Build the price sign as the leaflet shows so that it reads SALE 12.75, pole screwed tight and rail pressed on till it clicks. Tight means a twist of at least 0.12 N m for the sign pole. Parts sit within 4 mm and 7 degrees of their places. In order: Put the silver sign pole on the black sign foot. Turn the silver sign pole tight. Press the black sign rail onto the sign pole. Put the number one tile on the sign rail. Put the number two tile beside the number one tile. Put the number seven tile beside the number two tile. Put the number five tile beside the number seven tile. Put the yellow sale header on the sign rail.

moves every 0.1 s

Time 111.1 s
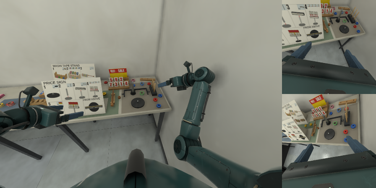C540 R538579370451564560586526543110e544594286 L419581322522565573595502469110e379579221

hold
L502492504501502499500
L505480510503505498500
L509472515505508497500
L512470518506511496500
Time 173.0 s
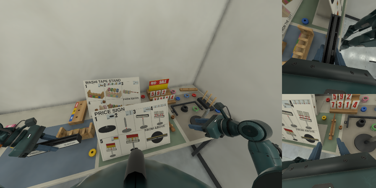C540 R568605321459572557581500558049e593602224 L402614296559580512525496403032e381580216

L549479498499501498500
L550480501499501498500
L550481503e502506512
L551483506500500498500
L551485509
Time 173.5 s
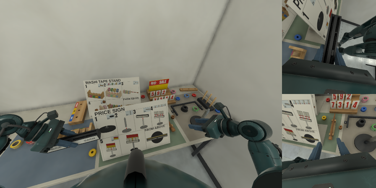C540 R568605321459572557581500558049e593602224 L432603297561579510524494403032e382583221

L551487511
L551488513500499499500
L550489515e511514541
L548491516500499499500e518518542
L541493514500499499500
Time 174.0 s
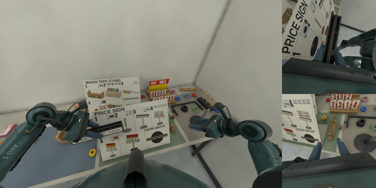C540 R568605320459572557581500558049e593602224 L458597303562578511526493404032e385588240

L531495511
L517497507501499500500
hold
hold
hold
L500500501
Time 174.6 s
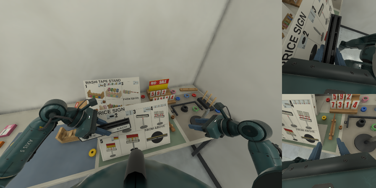C540 R568605321459572557581500558049e593602224 L464596306561578512527494404032e390590248

hold
B501497498
B502492495
B504486492
B506481489
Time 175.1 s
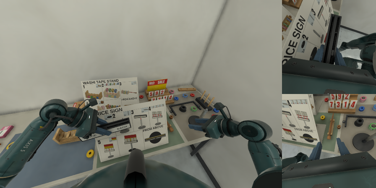C540 R568605321459572557581500558049e593602224 L464596306562578512527494404032e390590248

B508476486
B509471483
B509468482
B510466480
B510464479
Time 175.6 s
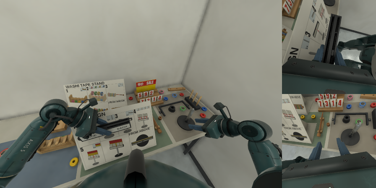C540 R568605320459572557581500558049e595602224 L464597306561578512527494404032e392590250

B511463479
B510464479
B510466480
B509468481
B509471483
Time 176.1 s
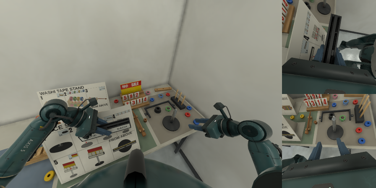C540 R568605321459572557581500558049e594602224 L464596306561578512527494404032e392590249

B508475485
B506479488
B504484491
B503490494
hold
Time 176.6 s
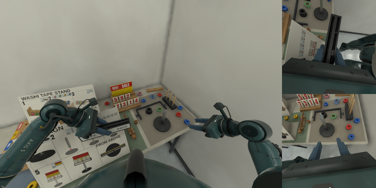C540 R567605321459572557581500558049e592602224 L464596306561578512527494404032e389590248

hold
hold
hold
hold
hold
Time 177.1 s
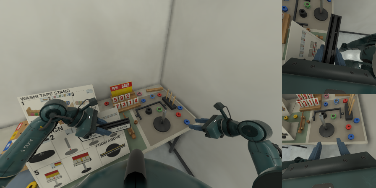C540 R568605321459572557581500558049e593602224 L464596306561578512527494404032e390590248

hold
L516499506
L532498513500499500500
L543498519500498500500
L547498521501498501500
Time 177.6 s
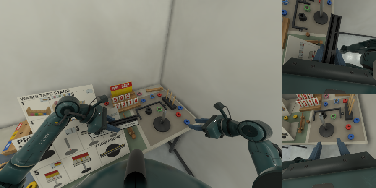C540 R568605320459572557581500558049e593602224 L475596311561578512528493404032e398593258

L548499521501498501500e541509536
L548500521501497501500e542507531
L548502522501497501500e541503528
L548503522501497501500e540500525
L548505522501497501500e540499522
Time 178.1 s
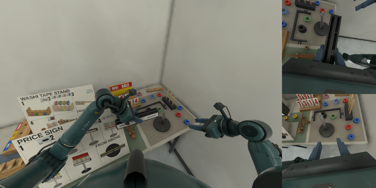C540 R568605321459572557581500558049e593602224 L501597322559579516533495406032e420596276

L548507522502496501500
L547508522502496501500
L547509521501496502500
L547511519501496502500
L545512516502496502500e539493508
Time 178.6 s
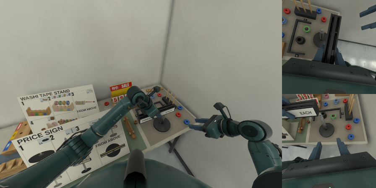C540 R568605320459572557581500558049e593602224 L527602334555581521539498408032e441592285

L538512512502497501500e534494504
L529509508501498501500e525495502
L515505504
L504502501500499500500
hold
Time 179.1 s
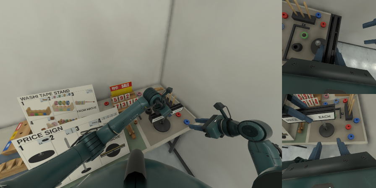C540 R568605320459572557581500558049e593602224 L539606337552582524542500409032e452589287

hold
hold
hold
L502501511
L504502522e504486512
L505501526e503481516
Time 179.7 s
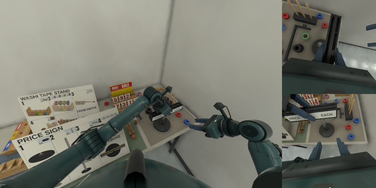C540 R568605321459572557581500558049e593602224 L540607342552582524542500409032e454587289

L505501525e504483513
L503503520
L502504513
L501506507
L501506503
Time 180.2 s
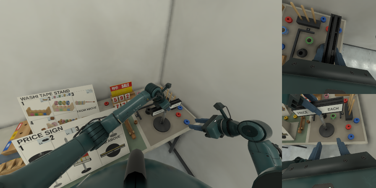C540 R568605320459572557581500558049e593602224 L542609351552582524542500409032e456581293

L500508500
L500508499
L499508500
L499507500
L500504500
